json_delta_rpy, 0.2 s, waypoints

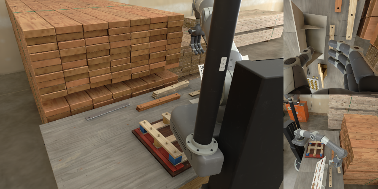R 732 -241 294, -15 -5 -99, 94 30 -16, 44, tips 0 -65 176, 30 2 172, 0 2 172, -30 2 172. Base. Camera -466 428 701, 85 -20 -48, -23 -97 0

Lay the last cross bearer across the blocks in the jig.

{"arm": {"position": {"x": 0.5, "y": 0.0, "z": -0.3}, "rotation": {"roll": -0.1, "pitch": 0.0, "yaw": -0.1}, "thumb": {"thumb_x": 0.0, "thumb_y": -0.2, "thumb_z": 0.6}, "index": {"index_x": 0.0, "index_y": 0.3, "index_z": -0.3}, "middle": {"middle_x": 0.0, "middle_y": 0.5, "middle_z": -0.4}, "ring": {"ring_x": 0.0, "ring_y": -0.1, "ring_z": 0.0}}}
